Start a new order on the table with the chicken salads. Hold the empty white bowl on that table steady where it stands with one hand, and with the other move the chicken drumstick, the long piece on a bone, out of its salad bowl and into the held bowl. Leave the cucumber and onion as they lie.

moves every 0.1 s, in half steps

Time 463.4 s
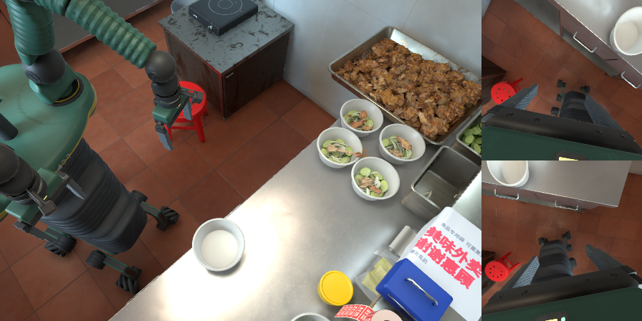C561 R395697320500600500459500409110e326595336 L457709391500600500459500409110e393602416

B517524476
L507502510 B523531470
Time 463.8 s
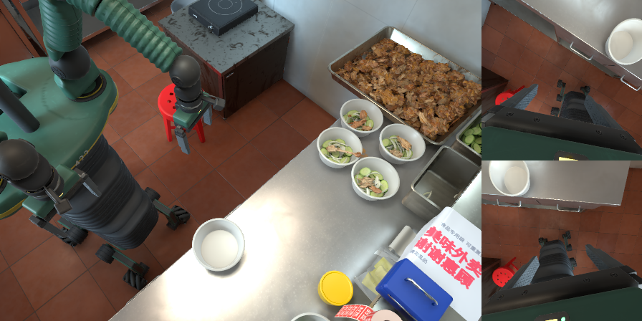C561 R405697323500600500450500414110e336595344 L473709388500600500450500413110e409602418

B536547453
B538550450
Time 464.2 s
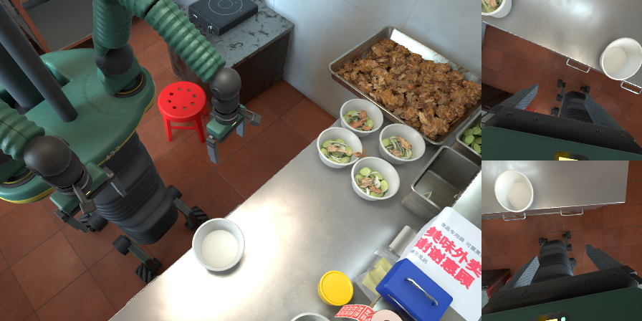C561 R419697324500600500437500423110e354595356 L497709378500600500437500422110e437602417

B542552446
B540551448
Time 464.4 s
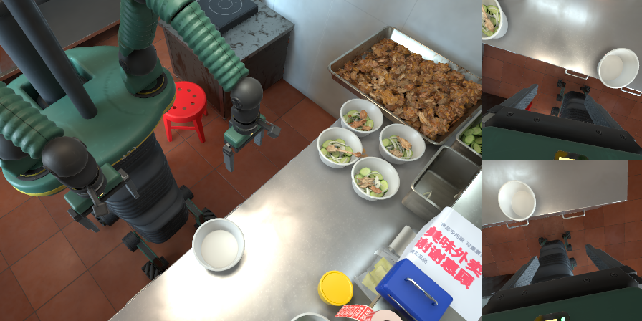C561 R427697324500600500430500428110e364595361 L509709370499600500431500428110e452602415

B538549451
B535545454
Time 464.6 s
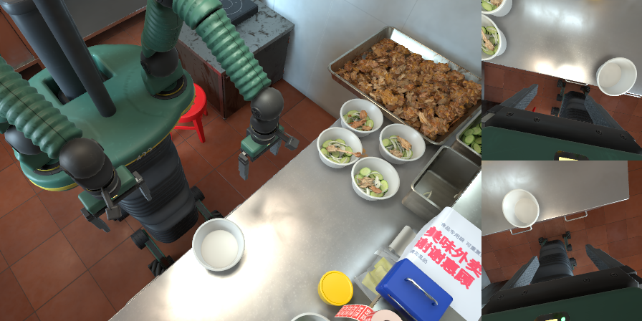C561 R434697323500600500425500434110e374595365 L519709364499600500426499433110e466602412

B531541459
B527535464
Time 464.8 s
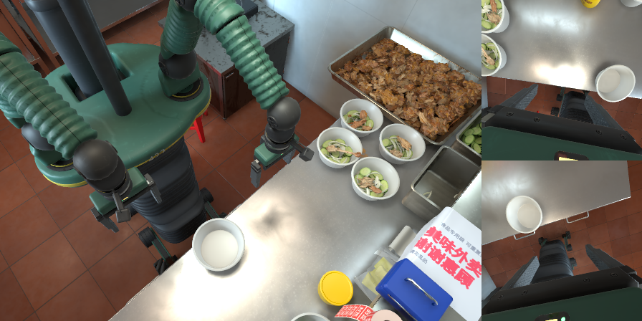C561 R439697322500600500421500438110e382595367 L527710357499600500422499438110e478602408

B522529471
B516522478
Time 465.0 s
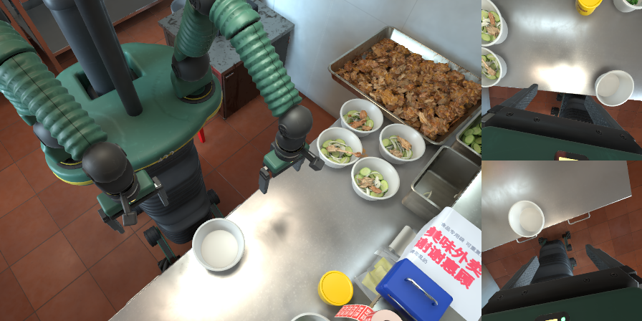C561 R442697321500600500419500441110e389595369 L531710353499600500420499440110e486602405

B510514486
R491496501 B505506493
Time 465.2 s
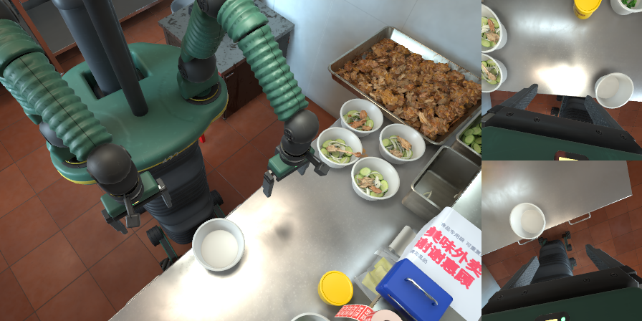C561 R445697321499600500418500443110e392595370 L534710350499600500418499442110e490602404

hold
hold
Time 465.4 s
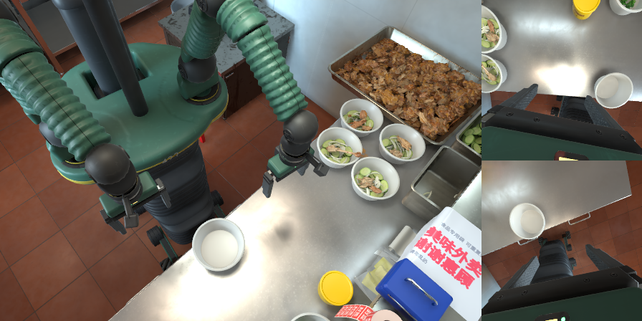C561 R444697320500600500418500443110e392595370 L533709350500600500418500443110e490602403

hold
hold
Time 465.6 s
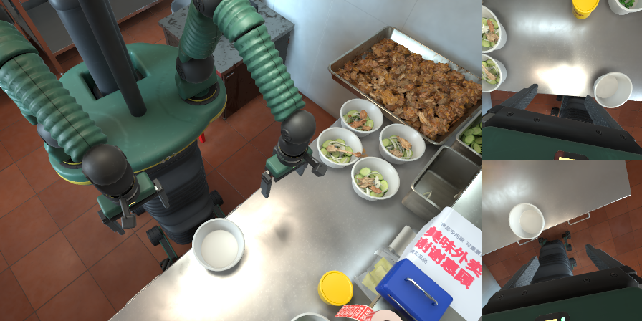C561 R443697320500600500418500443110e392595370 L532709350500600500418500443110e490602403

hold
R503502501499500498460 L511500509500498500460
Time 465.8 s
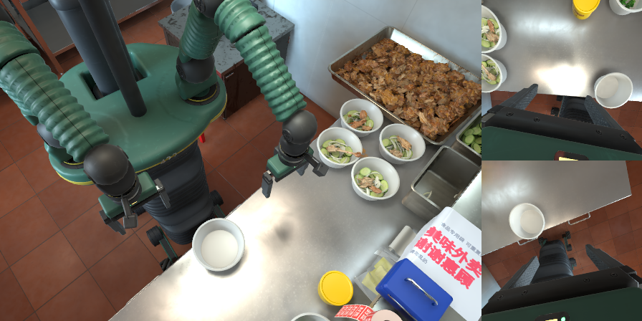C561 R444697320500600500418500443110e392595370 L533709350500600500418500442110e490602403

R504508499498502497460 L521502520498498501460
R509516496497502492460 L541508535499496503460
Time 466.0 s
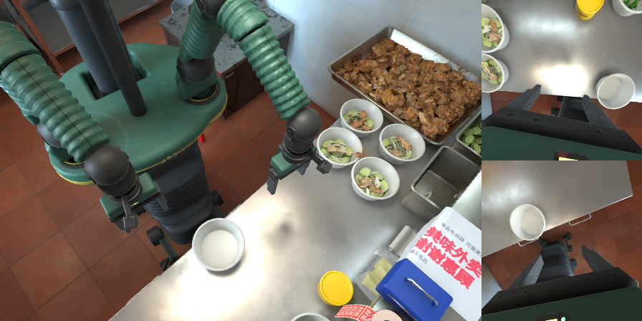C561 R444698320501600499417501444083e392595369 L536710353499600500419499442089e491602404

R514524493496502491460 L560514549501494504460
R521534488494502487460 L576518557501492504460
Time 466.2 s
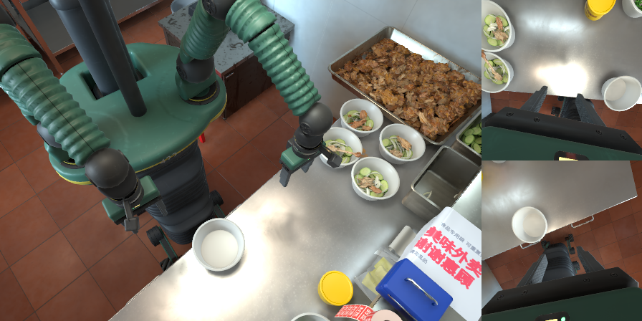C561 R446701319505600498417503444070e393595369 L543712358497600500420498440060e494603404

R528542488491502484500 L582518563499490506469
R531548486490504482500 L584520566499490506500
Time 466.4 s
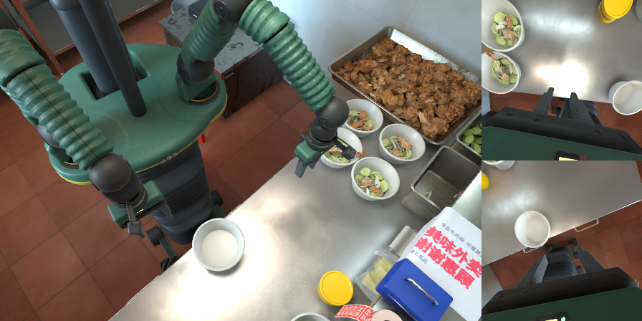C561 R450706317511599495417506445066e394596367 L552714365495600499423496437036e499605404

R531552486491504480500 L581520566499490503500
R533552485491504480500 L581520566499490503500
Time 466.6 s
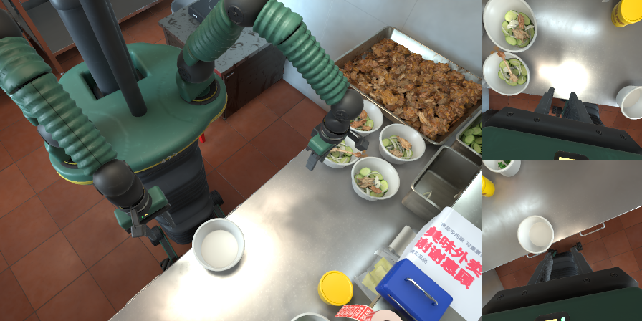C561 R453712316518598492417511446037e397596365 L561717371493600499425494434036e505608404

R530552484490502482500 L580522564501490504500
R530554484491502484500 L582524563501490504500
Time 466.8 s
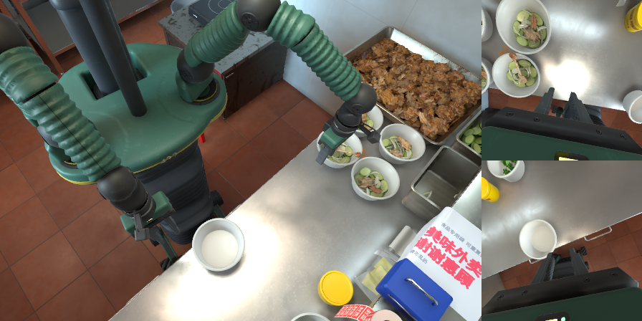C561 R457718314523597488417514446036e400597361 L570719378491600499428493431036e511611405

R530554484493502483500 L582526563501490504500
R529554485494504485500 L580526564498490504500
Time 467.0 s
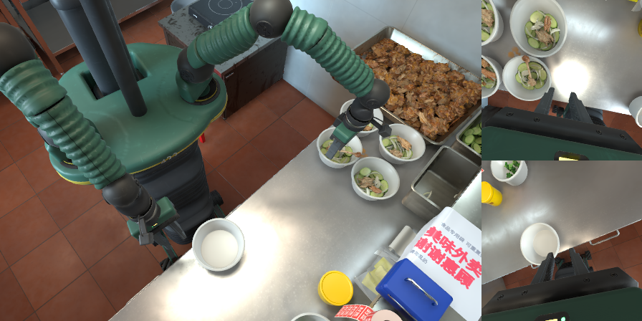C561 R460724312529595486417517446036e403598357 L579722385489599499430491429036e518616406

R527554486494504487500 L579530562498490504500
R524552489495502489500 L577534563501488504500
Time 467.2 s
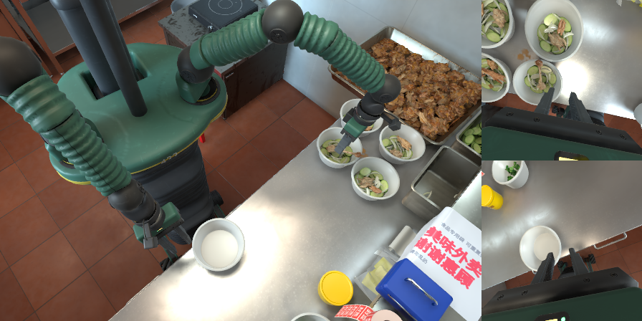C561 R463730311532593484417519447036e407601351 L587726391487599497433489426036e525622408

R521548488495500489500 L573540561501488504500
R519540489 L562546552499488503500
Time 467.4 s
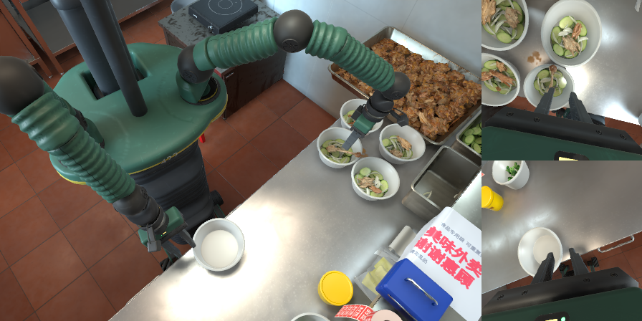C561 R465734310534592483418521447036e408604343 L593730396485599497436488424036e532630410

R514530493497502495500 L547550540499490503500
R508520497 L524544525499492503500
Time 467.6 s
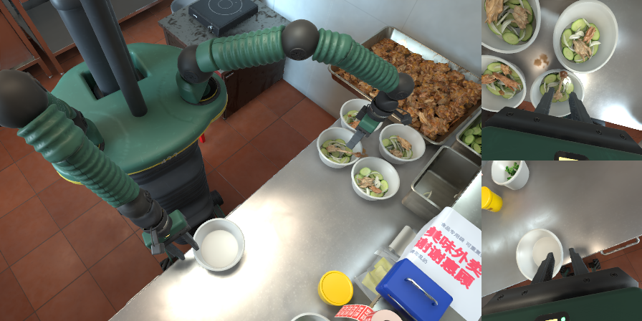C561 R467739309536592482418521447036e410606339 L599737401483598496440487421036e538638413

R503512498 L504534509
R499504498501500497500 L497516499
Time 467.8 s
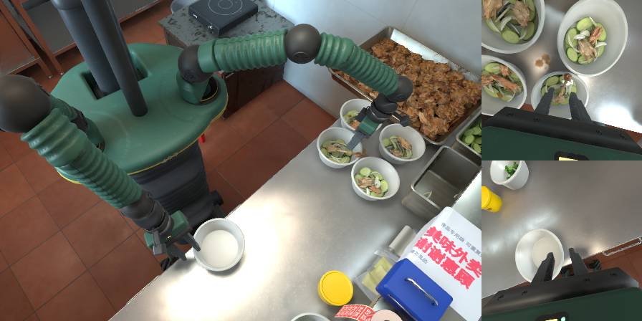C561 R468740309536591481418521447036e411607337 L600740402482598496441486421036e539641413

hold
hold
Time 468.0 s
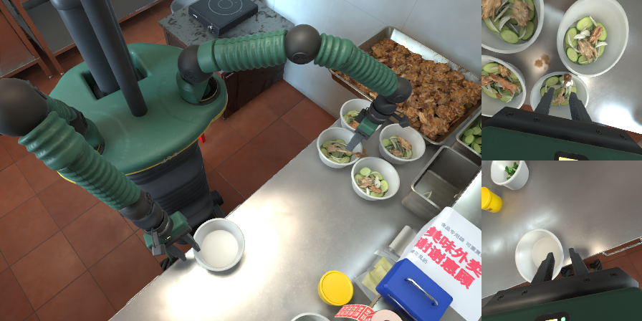C561 R468740309537591482418522447036e410608335 L600740402483598496441486421036e540642413

L496494501500498500500
hold
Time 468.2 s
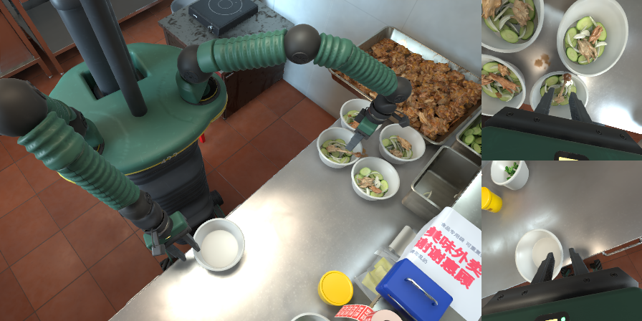C561 R468740309537591482418522447036e410608335 L599740402483598496441486420036e539641413

hold
hold
hold
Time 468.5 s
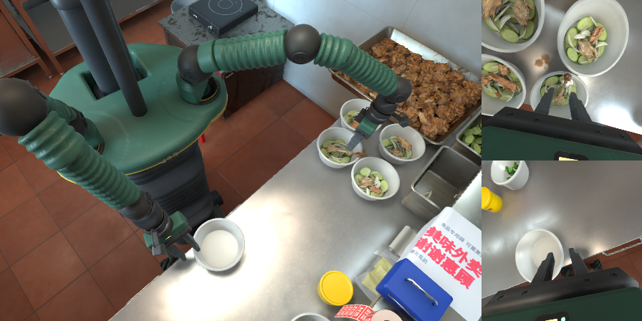C561 R468740309537591482418522447036e410608335 L600740402483598496441486420036e540642413

R494496499 L494494499
L494492499
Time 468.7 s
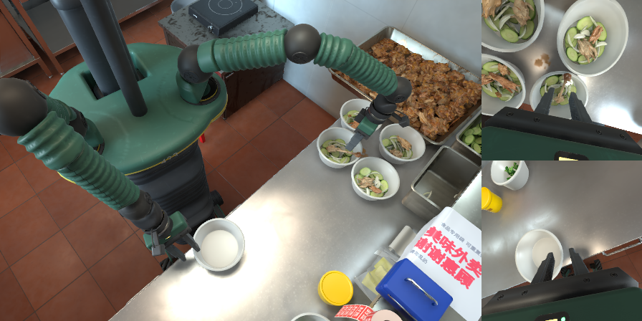C561 R467740308537591482418522447036e410608335 L599740402483598496441486420036e539641413

hold
hold
hold
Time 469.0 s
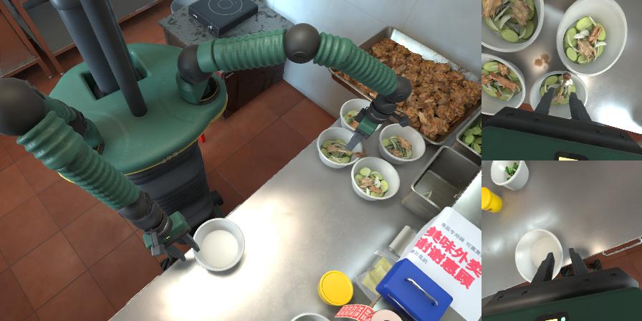C561 R467740308537591482418522447036e409608335 L599740402483598496441486420036e539641413

R503508501500500500492 L494510499500500500494
R509522499 L492526498502502499500
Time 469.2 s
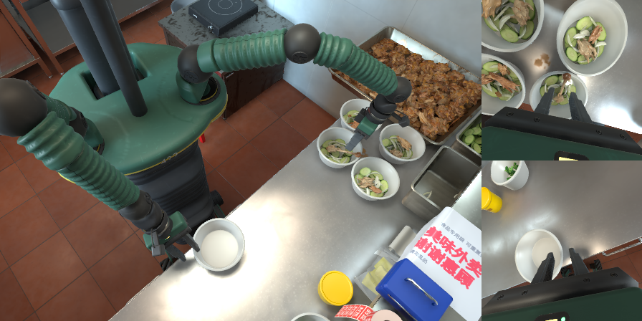C561 R467740308537591482418522447036e410608335 L599740402483598496441486420036e539641413

R517540496 L488544496
R523548494 L486552497
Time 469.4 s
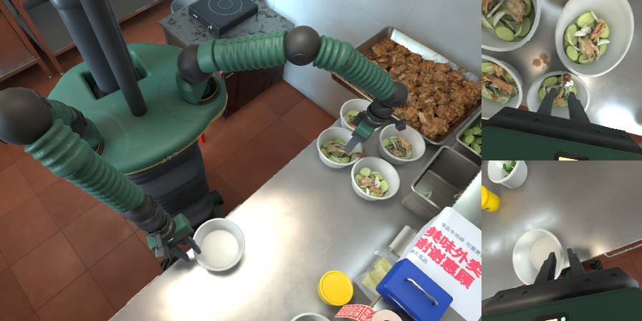C561 R469743308536591482418522447028e413611331 L598744401483598497441487421030e540643412

R518542495 L489546498499500498500
R509528496 L492530498
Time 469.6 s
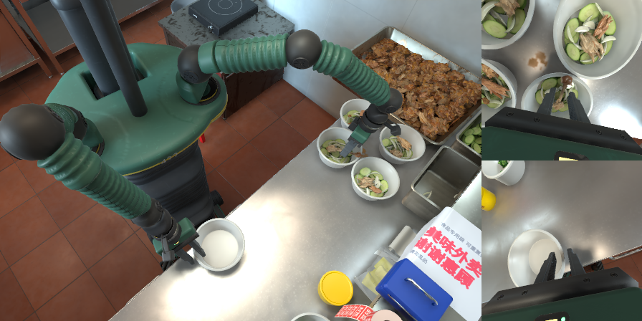C561 R472750307536591482418522447028e416616328 L597751401483598497441487421030e541645412

R501512497 L494512502
R497502499499500498500
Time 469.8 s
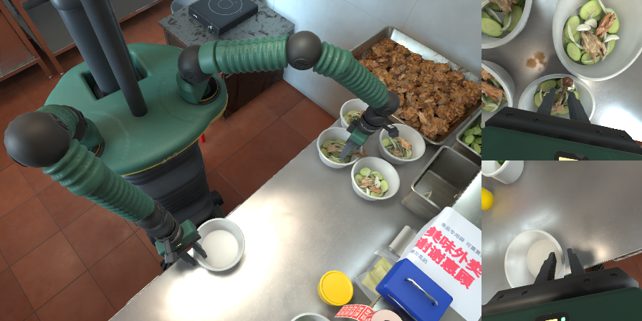C561 R473752307536591482418522447028e417617326 L597753401483599496441487421030e541645412

hold
hold
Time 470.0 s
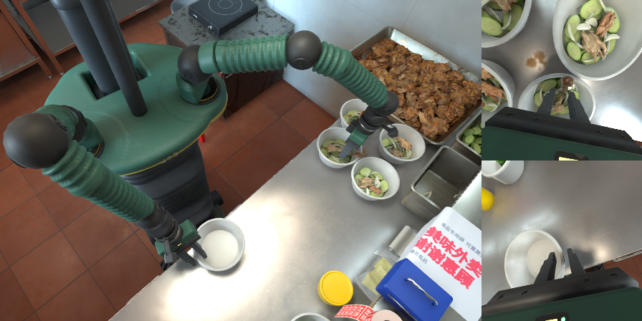C561 R473752307537591481418522447028e417617326 L597753401483599496441487421030e541645412

hold
R497498502500500500497 L497496499500500500497
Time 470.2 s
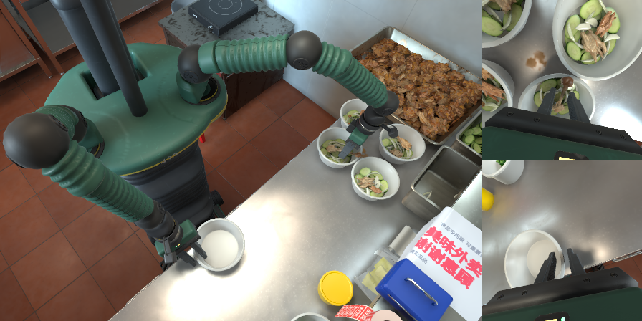C561 R473752307537591481418522447028e417617326 L597753401483599496441487421030e541645412

R497496502500500500496 L497496499500500500496
R498496501500500500497 L497496499500500500497
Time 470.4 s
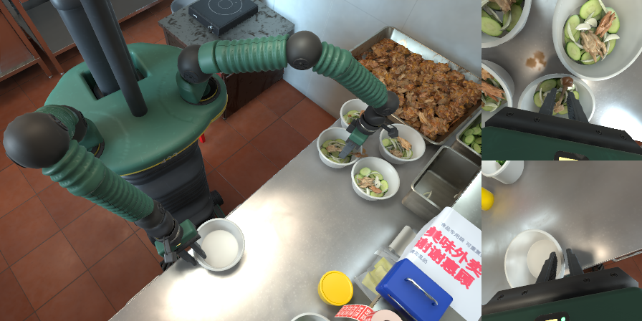C561 R472752307537591481418522447022e417617326 L597753401483599496441487421024e541645412

hold
R497498499500500500497 L498496501500500500497
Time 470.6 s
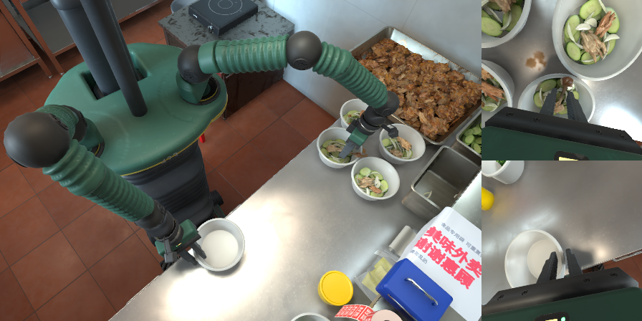C561 R473752307537591481418522447022e417617326 L597753401483599496441487421024e541645412

hold
R497498499500500500497 L497496502500500500497
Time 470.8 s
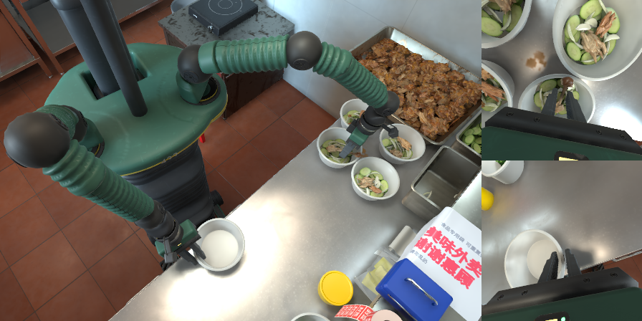C561 R473752307537591481418522447016e417617326 L597753401483599496441487421018e541645412

hold
R497498502500500500497 L497496499500500500497
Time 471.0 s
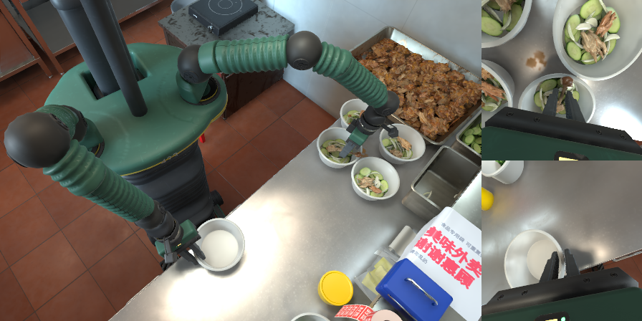C561 R473752307536591481418522447013e417617326 L597753401483598496441487421016e541645412

hold
R497496499499500498497 L497496499500500500497
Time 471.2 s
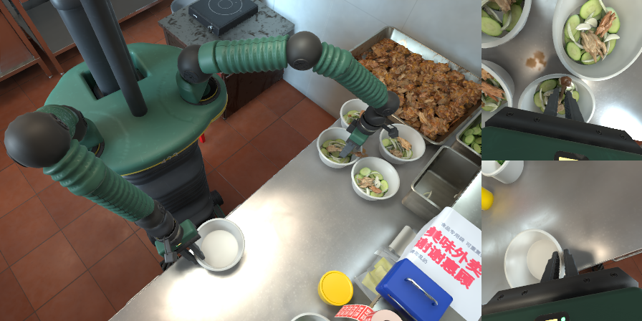C561 R472752307536591481418522447013e417617326 L597753401483598496441487421016e541646412

hold
R497498499500500500497
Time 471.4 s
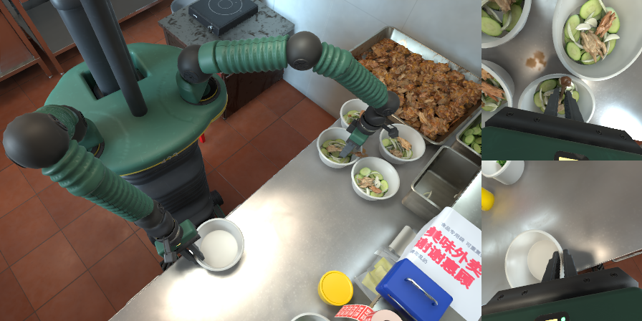C561 R472752307537591481418522447010e417617326 L597753401483598497441487421015e541646412

hold
L498490501
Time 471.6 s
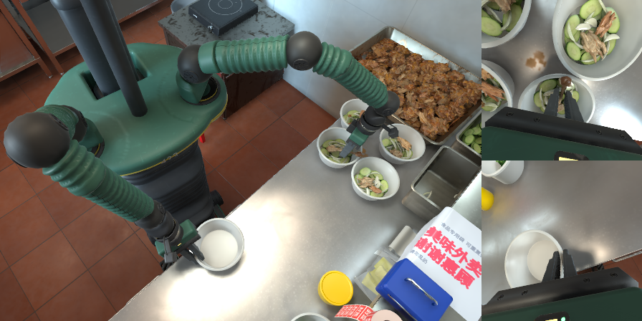C561 R473752307537591481418522447009e417617326 L597753401483598496441487421015e541646412

L498476501
L493452497
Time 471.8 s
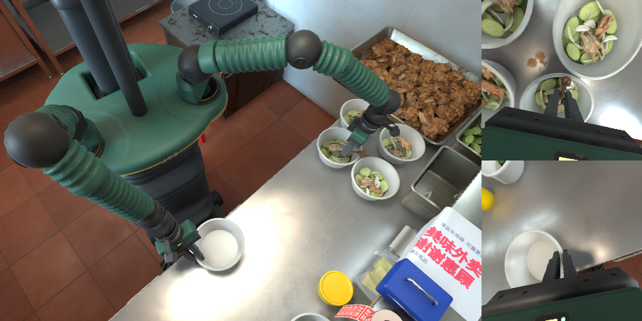C561 R473752307537591481418522447009e417617326 L597751401483598496441487421015e541645412

L485428493
L469418480
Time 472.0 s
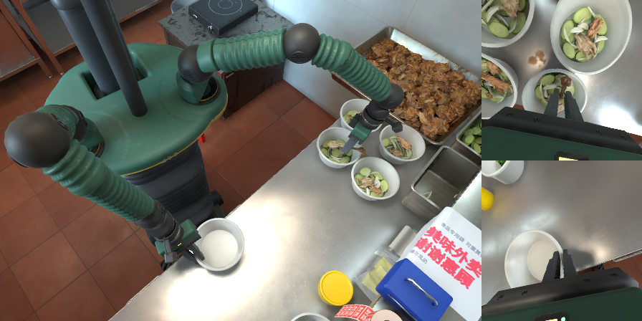C561 R473752307537591481418522447009e417617326 L595742400483599496441487421015e538640412

L445424462499500503500
R498496501 L427444446
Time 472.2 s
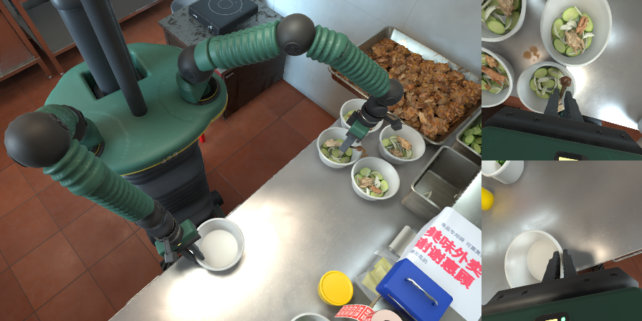C561 R473752307536591481418522447009e417617326 L589735395483598496441486421015e534632411

L415470437498500504500
L409488431499500506500
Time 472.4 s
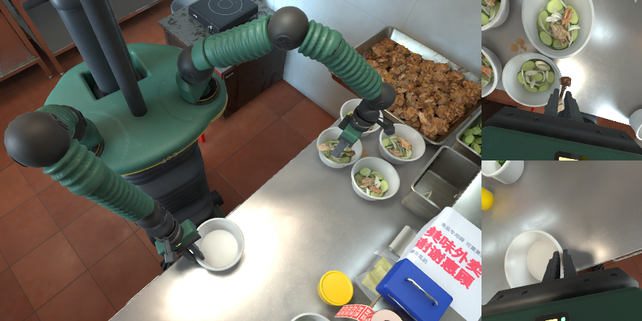C561 R473752307536591481418522447009e417617326 L580733388482598495441485421015e529626408

L408496432499498506500
L408496432499498506500
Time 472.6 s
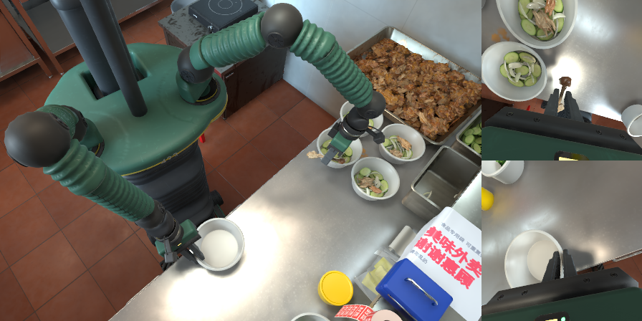C561 R473752307536591481418522447009e417617326 L571733381480598495442484420015e524622405

L409496434
L410496433498500504500
